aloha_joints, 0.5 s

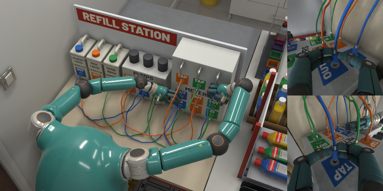R joints 87 80 -51 60 123 -89 -84, 586 -388 251, 18 58 -79, -3 81 58, 8, tips 0 -14 129, 12 9 131, -12 12 131. L joints 91 22 -64 66 99 -33 -42, 588 -216 128, 19 -85 -49, 7 51 -86, 7, tips 0 13 130, 12 -10 131, -12 -12 131. Torso joints 438. Base. Camera -555 -588 1623, 57 29 -77, 42 -91 -3
[1.582, 0.376, -1.122, 1.153, 1.728, -0.581, -0.735, 0.06, 0.000, 0.013, 0.130, 0.012, -0.010, 0.131, -0.012, -0.012, 0.131, 1.519, 1.395, -0.895, 1.041, 2.154, -1.558, -1.466, 0.06, 0.000, -0.014, 0.129, 0.012, 0.009, 0.131, -0.012, 0.012, 0.131, 0.438, 0.000, 0.000, 0.000]

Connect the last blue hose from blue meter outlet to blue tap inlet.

[1.582, 0.335, -1.079, 1.054, 1.777, -0.625, -0.833, 0.00, 0.000, -0.012, 0.109, 0.012, 0.010, 0.116, -0.012, 0.012, 0.115, 1.566, 1.325, -0.907, 0.925, 2.116, -1.597, -1.499, 0.00, 0.000, 0.010, 0.111, 0.012, -0.012, 0.117, -0.012, -0.010, 0.117, 0.438, 0.000, 0.000, 0.000]
